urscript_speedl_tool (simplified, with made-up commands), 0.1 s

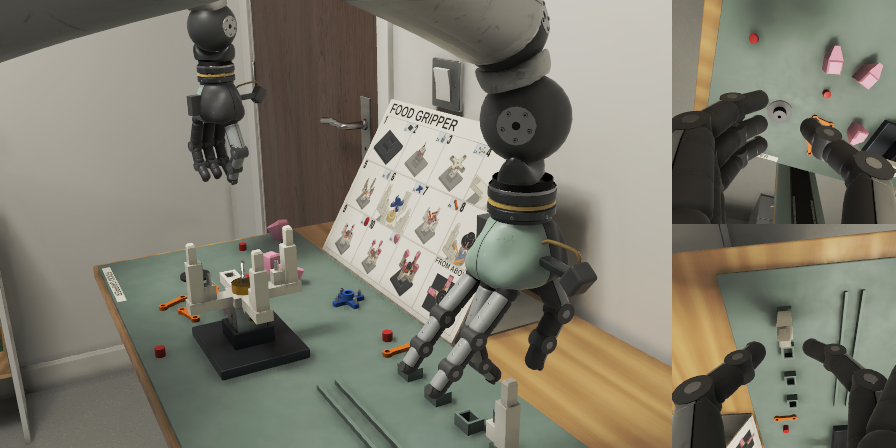R 158 354 623, 0 100 0, -91 0 -42, 32, tips 0 -25 145, 23 102 129, 0 24 147, -23 103 129. L -197 300 1179, 0 100 1, 66 1 -75, 28, tips 0 24 145, 23 -22 146, 0 -22 146, -23 -21 146. Base. Camera 479, -1 32 95, 100 4 0

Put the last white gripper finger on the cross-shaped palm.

right: speedl(in_tool([-0.007, 0.003, 0.057, 0.00, 0.00, 0.00]), a=5)
right: rq_move(191)
right: set_thumb([0.000, 0.000, 0.000])
right: set_index([0.000, 0.000, 0.000])
right: set_middle([0.000, 0.000, 0.000])
right: set_ring([0.000, 0.000, 0.000])
left: speedl(in_tool([0.000, 0.000, 0.000, 0.00, 0.00, 0.00]), a=5)
left: rq_move(198)
left: set_thumb([0.000, 0.000, 0.000])
left: set_index([0.000, 0.000, 0.000])
left: set_middle([0.000, 0.000, 0.000])
left: set_ring([0.000, 0.000, 0.000])
set_base([0.000, 0.000, 0.00])
